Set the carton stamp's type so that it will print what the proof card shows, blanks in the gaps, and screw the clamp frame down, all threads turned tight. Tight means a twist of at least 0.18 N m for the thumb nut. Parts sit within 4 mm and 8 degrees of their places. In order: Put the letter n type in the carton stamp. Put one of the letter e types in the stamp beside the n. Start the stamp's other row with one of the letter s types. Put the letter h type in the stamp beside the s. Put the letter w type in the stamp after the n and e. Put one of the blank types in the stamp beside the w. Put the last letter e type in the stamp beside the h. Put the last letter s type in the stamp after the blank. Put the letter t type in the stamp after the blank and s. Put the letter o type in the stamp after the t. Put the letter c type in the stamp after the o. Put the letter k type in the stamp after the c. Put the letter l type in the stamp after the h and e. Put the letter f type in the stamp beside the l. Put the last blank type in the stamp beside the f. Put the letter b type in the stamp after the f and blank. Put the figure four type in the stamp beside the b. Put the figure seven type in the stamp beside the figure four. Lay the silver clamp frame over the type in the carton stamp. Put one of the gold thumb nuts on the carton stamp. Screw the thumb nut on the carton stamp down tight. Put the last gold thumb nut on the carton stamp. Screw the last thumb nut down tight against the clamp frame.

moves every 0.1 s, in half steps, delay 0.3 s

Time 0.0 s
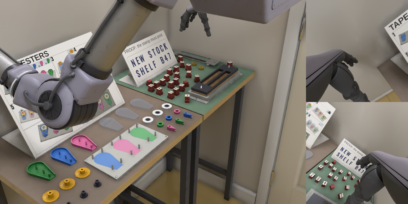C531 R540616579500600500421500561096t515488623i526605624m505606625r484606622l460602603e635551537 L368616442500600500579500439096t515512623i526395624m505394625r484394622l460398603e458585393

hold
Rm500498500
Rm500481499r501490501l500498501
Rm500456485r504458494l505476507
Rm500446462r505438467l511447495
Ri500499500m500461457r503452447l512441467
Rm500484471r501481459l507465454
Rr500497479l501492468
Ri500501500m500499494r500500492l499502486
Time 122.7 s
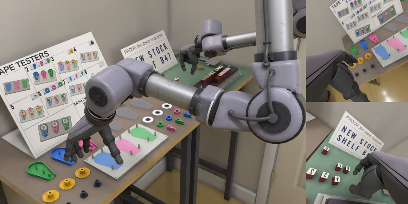C531 R531655573502600506444496583014t515526624i522567626m505543574r489540566l473538559e616586513 L466636416518598492583481447096t515512623i526395624m505394625r484394622l460398603e553584379

R395506492495500504500
R420528494
R449548497499498503500
R478548498
R494534500
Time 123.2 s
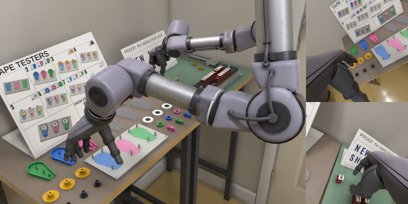C531 R501657571499600502444497583014t515526624i522567626m505543574r489540566l473538559e588592512 L466636416517598492583481447096t515512623i526395624m505394625r484394622l460398603e553584379

R500518500
hold
R503502501
hold
hold
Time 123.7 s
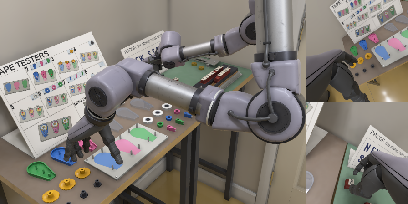C531 R496666571498600502444497583014t515526624i522567626m505543574r489540566l473538559e579592515 L466636416518598492583481447096t515512623i526395624m505394625r484394622l460398603e553584379

hold
R499516498t500503500i500496500
R499528498500502500500t500505500i500494500
R499520498i500494500
Rt500504500i500494500
R500500500t500504500i500494500
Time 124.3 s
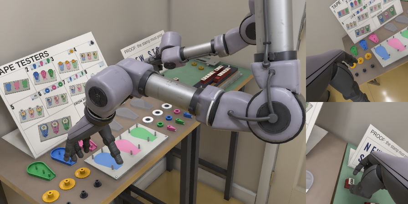C531 R496667571498600502444497582013t515527624i522566626m505543574r489540566l473538559e579592515 L466636416518598492582481447096t515512623i526395624m505394625r484394622l460398603e553584379

Rt500500499i500498499
Rt501504499i500494498m500500499
R500498500t501509497i499491496m500500497r500500497l500500498
R500478500t501512497i499489496
R503456501m500500497r500500497l500500497
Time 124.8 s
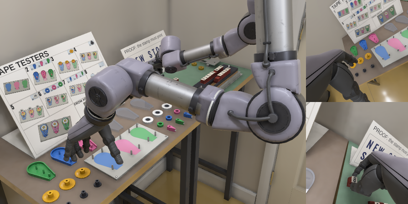C531 R496670571498600502444497583006t515531624i521559626m505543574r489540566l473538559e578592516 L466636416518598492582481447096t515512623i526395624m505394625r484394622l460398603e553584379

R511436500t502511497m500500497r500500497
R526426500m500500497l500500498
R556446499501500502500m500500497r500500497l500500498
R584476498503500503500
R603494498504500505500m500500497r500501497l500501498
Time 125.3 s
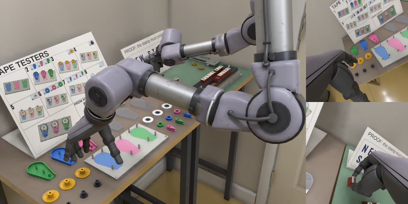C531 R497661571497600502444497583004t514532624i521558625m505544570r489540562l473538556e582592513 L466636416518598492582481447096t515512623i526395624m505394625r484394622l460398603e553584379

R610500500504500505500
R612502499504500505500m500500497r500501498l500501498
R612502499505500507500
R612502499505500507500
R614502498504500505500t503511497m500501499r500502499l500501499
